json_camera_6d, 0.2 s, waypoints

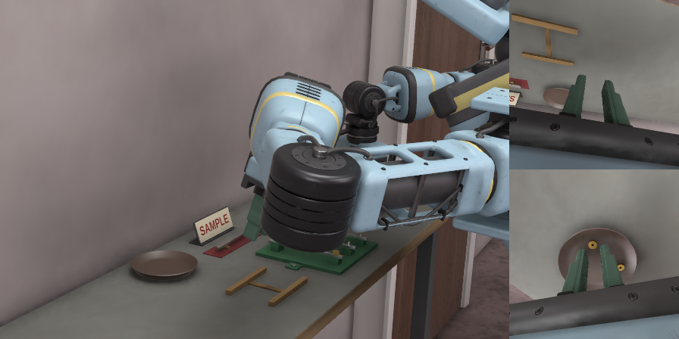R 222 54 1817, -3 96 27, -60 -23 76, 18. L 5 88 1270, -29 88 36, -50 18 -85, 24. Base. Camera 570, 3 -96 -27
{"right": {"position": [0.222, 0.054, 1.817], "rotation": [-0.797, 0.142, -0.587, -0.603, -0.231, 0.764], "gripper": 0.018}, "left": {"position": [0.005, 0.088, 1.270], "rotation": [0.815, 0.430, -0.388, -0.500, 0.182, -0.847], "gripper": 0.024}, "base": [0.000, 0.000, 0.000]}

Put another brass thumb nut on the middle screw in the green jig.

{"right": {"position": [0.220, 0.060, 1.817], "rotation": [-0.798, 0.139, -0.586, -0.601, -0.231, 0.765], "gripper": 0.018}, "left": {"position": [0.004, 0.088, 1.270], "rotation": [0.815, 0.429, -0.388, -0.500, 0.182, -0.847], "gripper": 0.024}, "base": [0.000, 0.000, 0.000]}
